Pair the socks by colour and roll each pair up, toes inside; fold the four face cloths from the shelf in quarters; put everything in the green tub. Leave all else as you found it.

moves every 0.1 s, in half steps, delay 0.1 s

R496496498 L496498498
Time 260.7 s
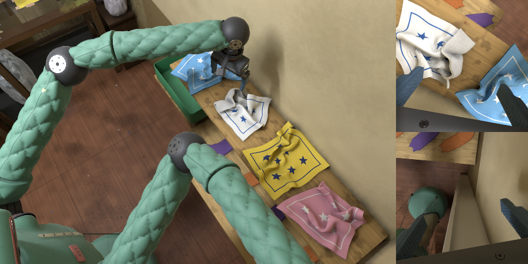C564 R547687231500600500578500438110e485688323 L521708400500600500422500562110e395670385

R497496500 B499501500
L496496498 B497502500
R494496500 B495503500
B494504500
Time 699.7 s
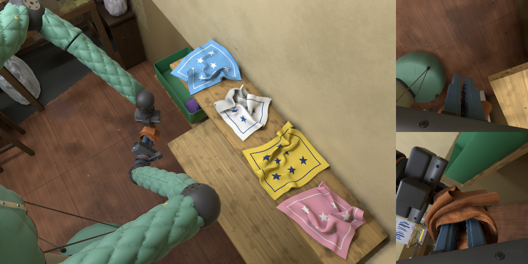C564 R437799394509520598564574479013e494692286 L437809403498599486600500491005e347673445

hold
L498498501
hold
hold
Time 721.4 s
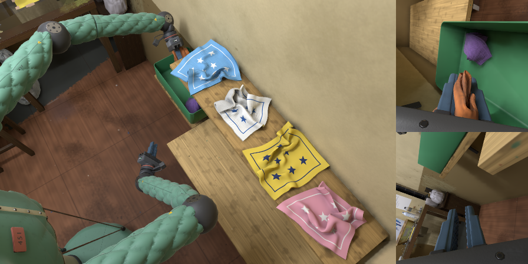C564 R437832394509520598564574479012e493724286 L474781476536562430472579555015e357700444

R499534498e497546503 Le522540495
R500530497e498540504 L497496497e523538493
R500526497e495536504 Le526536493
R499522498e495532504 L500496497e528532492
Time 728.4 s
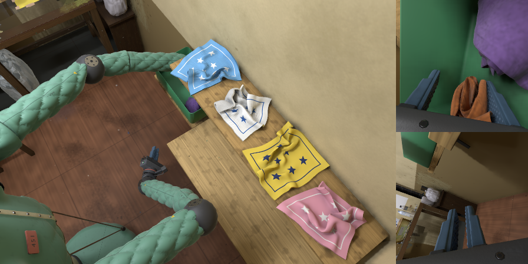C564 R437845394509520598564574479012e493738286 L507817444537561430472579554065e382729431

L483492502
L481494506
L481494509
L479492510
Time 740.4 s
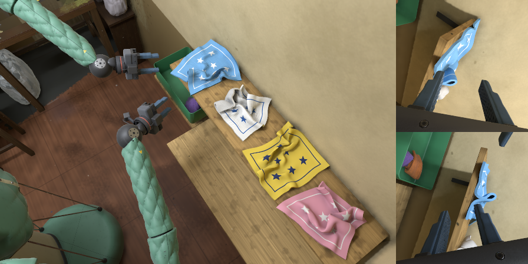C564 R466739397554530579483412545037e468756237 L455728436595521524512407534053e300661473

R535460486522520531505 L491500474524494519497e541492489
R529468488518516527500 L490502477520496517497e532502494
R526472491515514521505 L490502482517498514500e524512498
R516478494512510514500 L494502487512498511500e517512501
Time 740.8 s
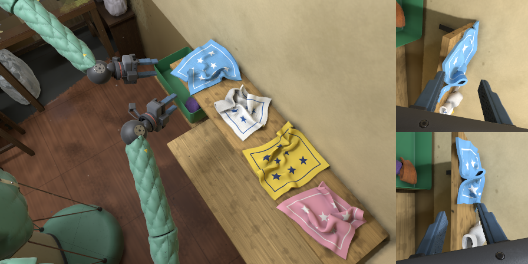C564 R473732395557531576510405531046e466760239 L453728431590528532524404517050e305657471

R509484495508508509500 L495498491508498506500e515516503
hold
R500496497 L497496497501500502500
R500498497500500500500 L499498496
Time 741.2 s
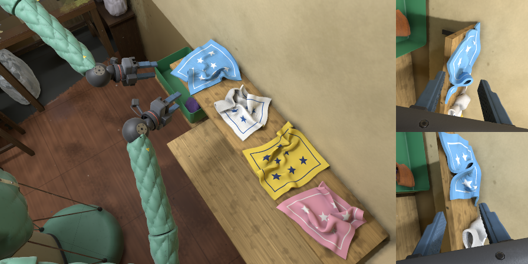C564 R476729394559531574519405524051e465762240 L452729429588531535529405511050e306659472

hold
hold
hold
R499500498 L500500497e508518503
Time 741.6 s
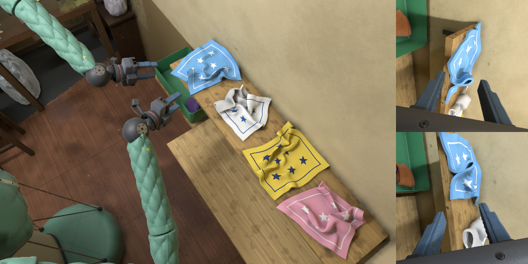C564 R476729394559531574519405525051e465762240 L452729429588532535529405511050e306659472

R500506500 L503506497e511532506
R500514503 L504516499e515542508
R502520506 L507520499e519544507
R504528507 L510526499e522538504
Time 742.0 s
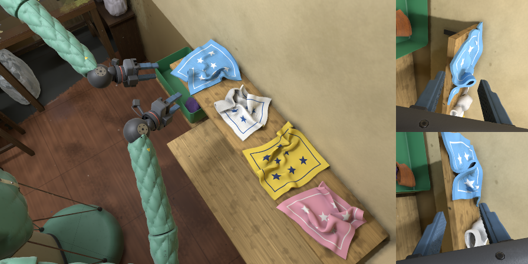C564 R477731395559531574519405525051e465763240 L453732429588532535530405511050e307663473

R507530508 L513528500e527528501
R507528508 L514526498e528524499
R508524509 L514526498e530520498
R506522510 L516522500
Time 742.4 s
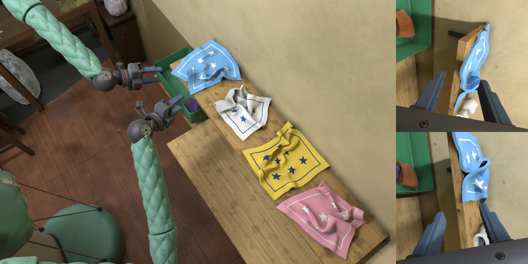C564 R478738397559531574519405525051e463766240 L456738430588532535529405512050e310669474

R509518513 L518516500
R513512518 L521512503
R518506524 L526508506
R523504530 L532504509
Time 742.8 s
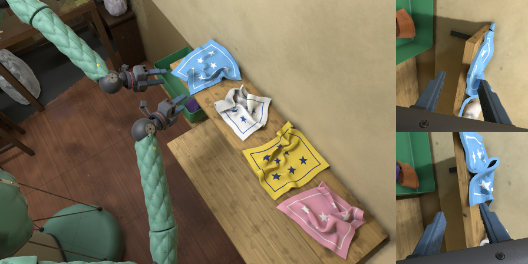C564 R481742401559531574519405525051e462767242 L461742431588532535529405512050e314672473

R529502536 L536502511e539510490
R530502535 L535502512e536506490
R527502532 L533502511e538506489
R522502526 L528504508e530510492
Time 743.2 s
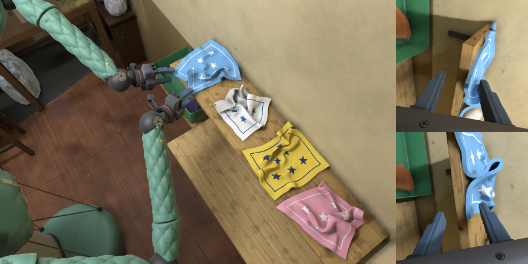C564 R488744410559531574519405525051e463767250 L469744434588532535529405512050e320673471

R516502518 L521502506e524512495
R508506509 L508506503e520514496
R503508503 L503506500e520516496
R500510500 L502508499e520518496
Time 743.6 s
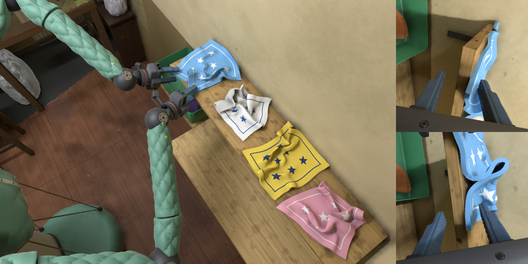C564 R490745413559531574519405525051e462766252 L472745436588532535529405512050e322673471

R500510500 L503510497e520516496
R502508499 L502510496e516514497
R500504497 L500506497e517514496
Le513510497
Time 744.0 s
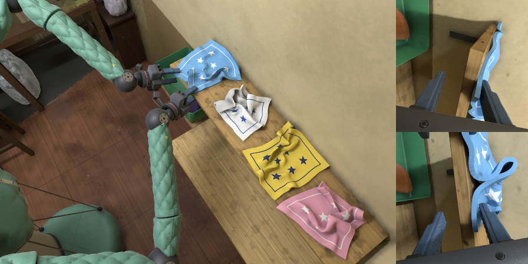C564 R490747413559531574519405524051e462767252 L473747436588531535529405511050e323675471

hold
R498500494 L495502497
R494500490 L492500497
R487500482 L486502496
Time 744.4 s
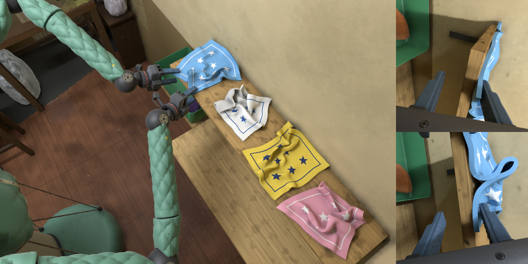C564 R490747413559531574519405524051e462768252 L472747436588531535529405511050e323675471

R483500477 L482502494
R483500475 L478500493
R483500477 L478500496
R487500482 L482502497
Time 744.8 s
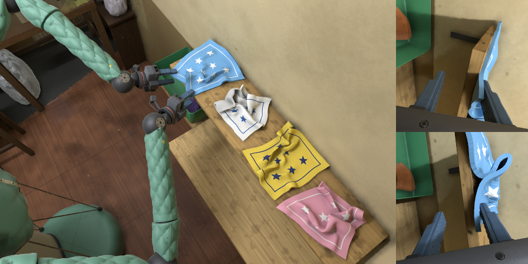C564 R487747409559531574519405524051e461769249 L469747435589531535529405511050e321676472

R491500487 L487502498
R495500491
R498498494 L497496497
L499496496
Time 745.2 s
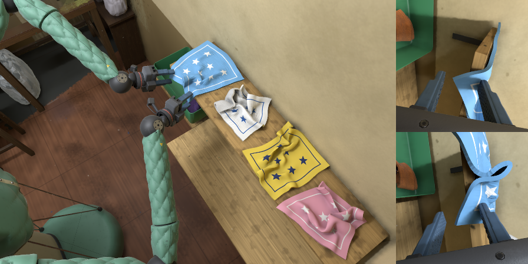C564 R486748407559531574519405524051e461769247 L467748435588531535529405511050e319676472

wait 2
R500496500 L502496499500500500504
R503496503500500500503 L507494499500500500507
R505494506 L514494501
R508492509500500500505 L518494503500500500510e523498493
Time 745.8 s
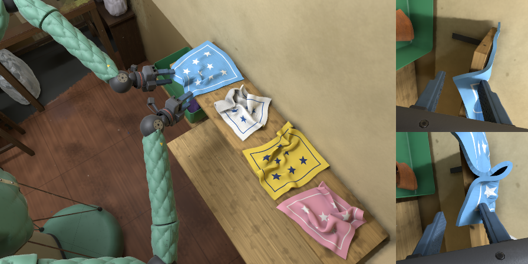C564 R486747408559531574519405525051e461769247 L468748435588531535529405512050e319676472

R509492511 L520494504e525496492
R508490509 L518492503500500500513
R505490506 L514492501
R501488504500500500495 L509490498500500500492
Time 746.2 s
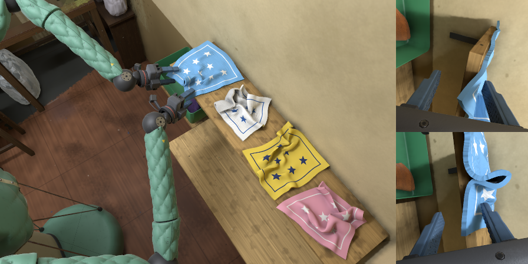C564 R488746410559531574519405525056e462768250 L472747436588531535529405512063e323675471

R497488500 L500488497
R495488497500500500488 L496488495500500500485
R495490494 L492488494
R495490494500500500492 L491488492500500500492
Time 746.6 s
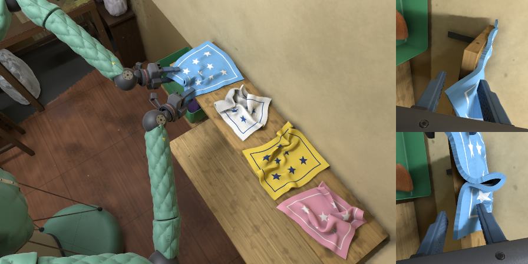C564 R488745411559531574519405525044e462767250 L473745436588532535529405512048e322674471

R496490493 L491490492
R495490494500500500493 L491490492502500499492
R493492492 L491490492
R493492492502500499492 L491492492500500500490
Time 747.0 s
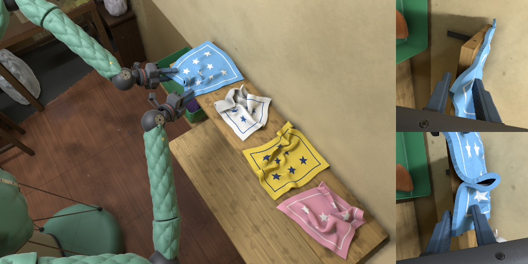C564 R487743410559532574519405525029e463766250 L471744435588531535529405512032e321673471

R493494492 L491492492500500500491
R495494494500500500493 L491492492500500500490
R495494494 L492492494500500500493
R496494493501500502493 L492494494500500500486
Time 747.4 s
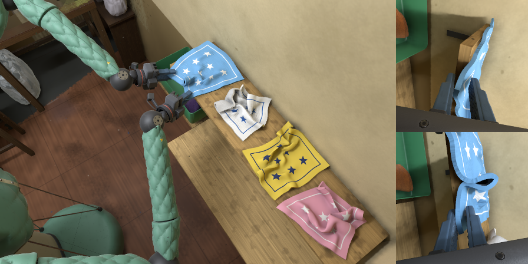C564 R486743409559531574519405525014e462767249 L469743434588531535529405512022e320673472

hold
R498498494500500500503 L496496495
hold
R499500496500500500497
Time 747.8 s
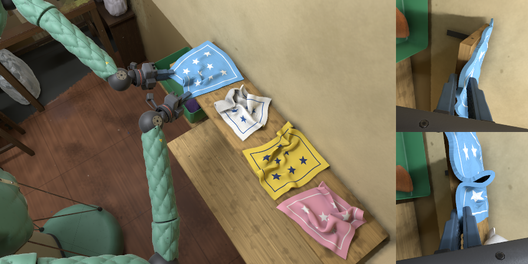C564 R486742408559531575519405524005e462767249 L468742434588531535529405512006e319673472

R500498497500500500497 L499496496500500500497
hold
R499500498498500501500 L499496498500500500504
L499498498500500500495e515500495
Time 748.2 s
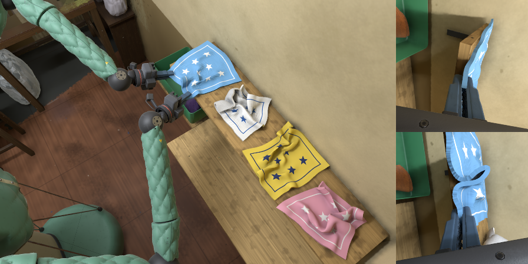C564 R486742408559531575519405524004e462767249 L468742434588531535529405512003e319673472

hold
hold
hold
hold
hold
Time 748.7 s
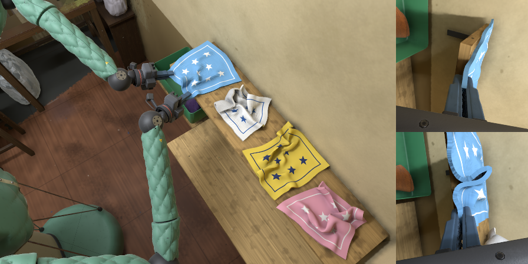C564 R485742408559531574519405525004e463766249 L468742434588531535529405512003e319672472

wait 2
Re492514509
Re474542519
Re457564529
Re448572534
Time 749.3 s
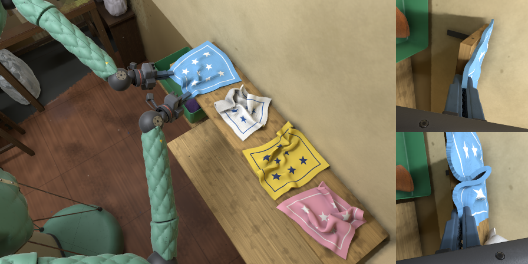C564 R485742408559532575520405525004e458774251 L468742434588531535529405512003e319672472

Re445570537
Re442568540
Re439566542
Re437562546
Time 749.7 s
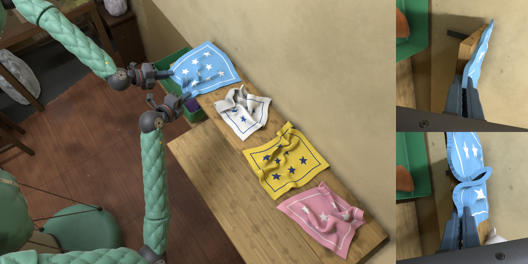C564 R486742408559532575519405525004e446788259 L468742434588531535529405512003e319672472

Re436558548
Re432554550
Re431550554
Re428546557
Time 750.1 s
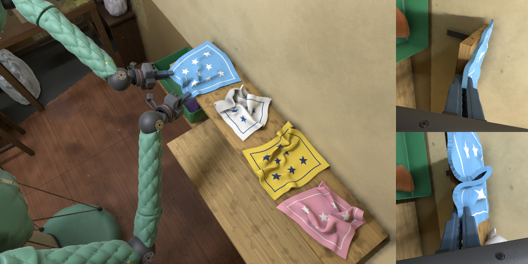C564 R486742408559531575519405525004e436797265 L468742434588531535529405512003e319672472

Re440536549
hold
hold
hold
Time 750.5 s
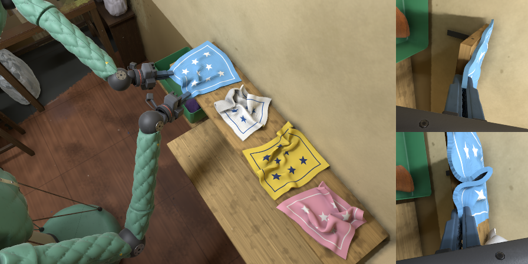C564 R485742409559531574519405525004e424804274 L468742434588531535529405512003e319672471

hold
hold
R499494493 L497494497
R498492489 L495490497500502500500
R497488484 L490486495500504500500
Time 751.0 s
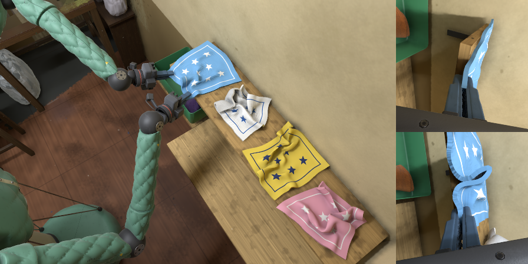C564 R485742408559531574519405525004e425804273 L468742434588531535529405512003e319672472

R496484480500498500500 L485484495502506499500
R495480473 L481482493502508499500
R494478468500498500500 L481480493501508502500
R492480470500496500500e504500486 L479478491501508502500
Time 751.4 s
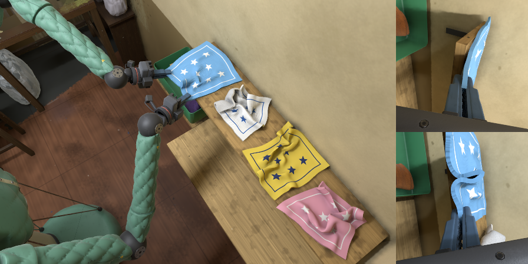C564 R485739404558531575519405525004e426804271 L465740433590531531529405511003e315671473

R493482467e504500486 L478480490500508500500
R491486468 L477484488500508500500
R490486467502498499500 L478488487500510500500
R485488468 L476490484500510500500
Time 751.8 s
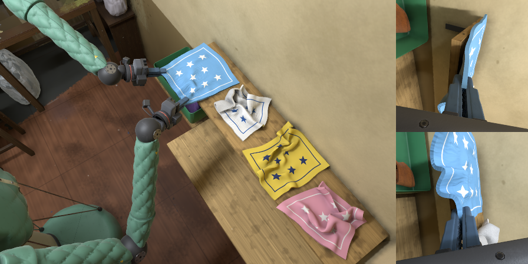C564 R483736398557531576519405525004e427804267 L461736432591532526530405509003e309669474

R481492463500498500500 L472492479500510500500e484504503
R476494460500498500500 L467492473502508499500e483502504
R472494455500496500500 L461494470500510500500e476502505
R466494455 L458494470500510500500
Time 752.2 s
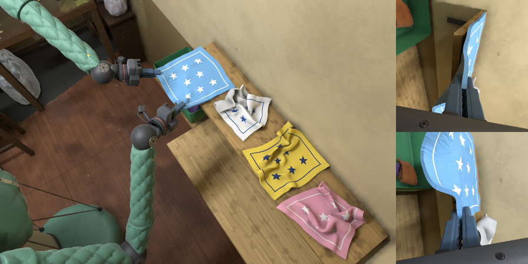C564 R480735391556531577518405525004e427805261 L455735428593531520530405507003e302669475

R468494457500498500500 L458494470500510500500
R470496460500498500500 L462496472500508500500
R474496464e490508479 L467496473500508500500
R482496473500498500500 L475496480503506500500
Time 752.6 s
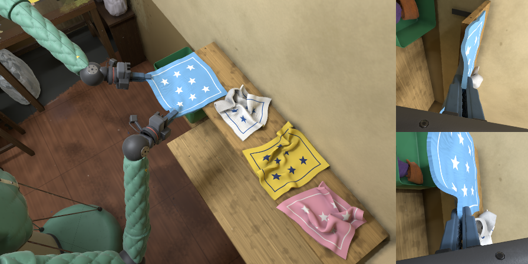C564 R472734382554531578517405526004e425808253 L446734422594531513531405505003e293670477

R487498482 L483496486503504500500
R494498490 L492498491500502500500
hold
hold
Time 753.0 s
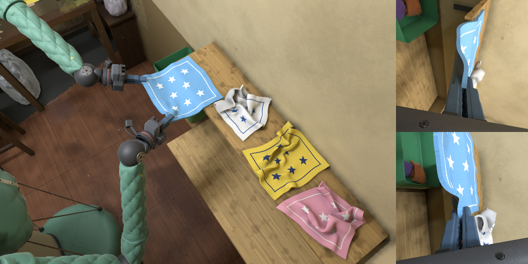C564 R470734379554531578517405526004e424808251 L442734420594531511531405504003e292670477

L500496497
L499496496
R492496491 L493494492
R484496485 L484494487501500502500
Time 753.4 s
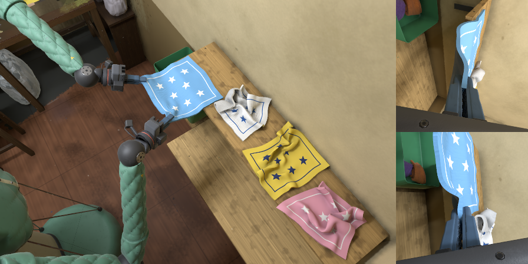C564 R470734379554531578517405526004e424808251 L442734420594531511531405504003e292671477

R475494477498500501500 L473494481e494492500
R467492471 L465492475501500502500e492490499
R460492466498500501500 L458492467500500503500
R460494463497500503500 L457492466
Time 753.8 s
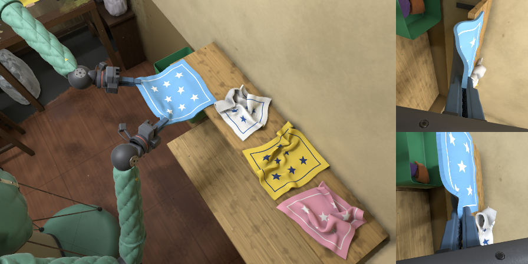C564 R464733374554532578518405527004e423809249 L436734416594532511532405504003e289669477

R463496463e490506488 L458496467501500504500e485514505
R466496463497500503500e488508489 L461498470e484524506
R471500467 L468500472500500503500e491520505
R474502464497500503500 L473502468500500503500
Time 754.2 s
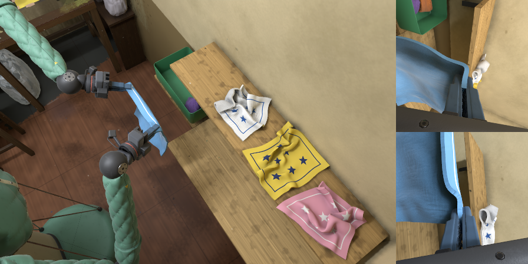C564 R456733366553535577520406529004e420811245 L427733409593535511534406504003e284672478

R479506460496500501500 L477506461500500506500
R482510458496500501500 L481508456500502506500
R485514455495500504500 L486512454500502506500
R489516457495500504500 L491516455500500506500
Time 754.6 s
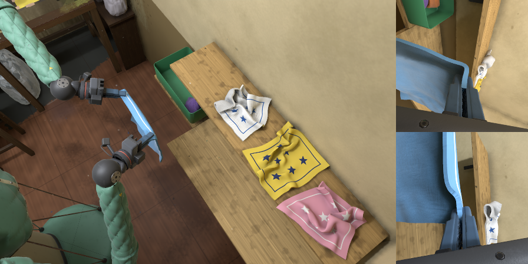C564 R452736358552538576521407531004e419812237 L423736401592538510538407504003e287672477

R496516461495500504500 L497518460500500506500
R502520466495500504500e490504467 L503518463500500506500e553494494
R509524468e487504464 L509522468500500506500
R515528468496500501490e486504456 L514528467501500507500
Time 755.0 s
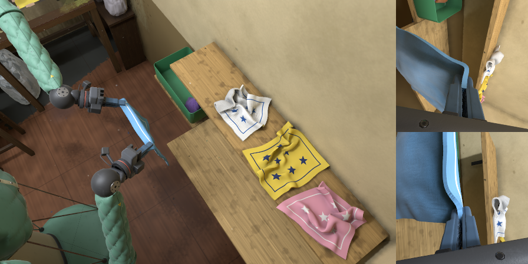C564 R452740351551541575523409534004e416813229 L424740394590542510541409505003e297671476

R519536467494500502500 L518536466
R521542466495500504500 L520542465500500506500
R520550465495500504500 L521548466500500506500
R518550466e471504445 L519550467500500506500e569526488
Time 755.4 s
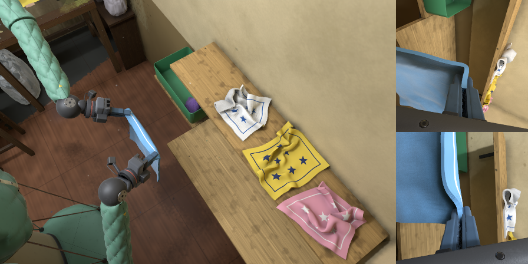C564 R456748346550544574525410537003e414813220 L427748388589545510544411505003e307674475

R516552473497500503500e469506452 L515554471501500504500e562528489
R513554478497500503500e469504458 L512554477501500504500e552532490
R511556485496500501500e471502464 L511556488500500503500e542538493
R512562492e468506469 L512562492500500503500e536542493
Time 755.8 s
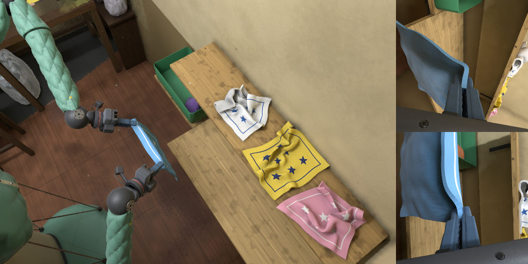C564 R460761340550547573527412539003e405814206 L431761383587548510547412505003e321682473

R516568497498502501500e471508475 L516568497500500503500e534548494
R521572500498502501500e472506479 L520574501e533552493
R525578502498500501500e473506484 L524578503500500503500e532554491
R526578506498500501500e477506488 L525578505500500503500e532552491
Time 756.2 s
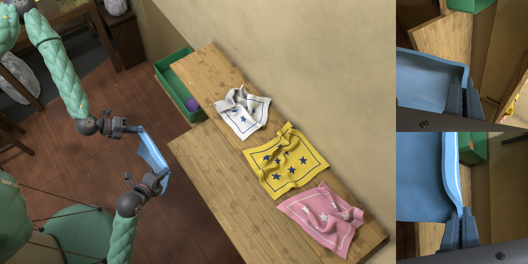C564 R465777340550549572528413540003e398815200 L436777383587549510549413505003e328692471

R525576508498500501500e482506494 L525574508500500503500e528550489
R525570508e489504499 L526570509e526548491
R521560506497500500500e491504502 L521560509e523540490
R518552506e495504507 L518552508
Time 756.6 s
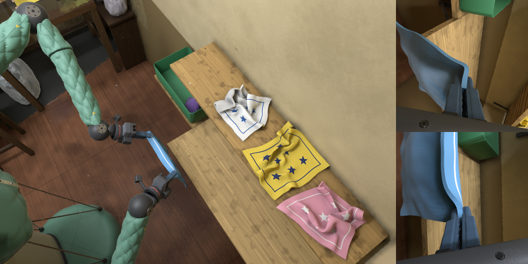C564 R470791342549550572528413541003e395816199 L441791385586550510550413506003e332700470

R514536507e499502508 L512536505
R508522503e502502509 L507524502500500503500
R503508500 L504508502
hold
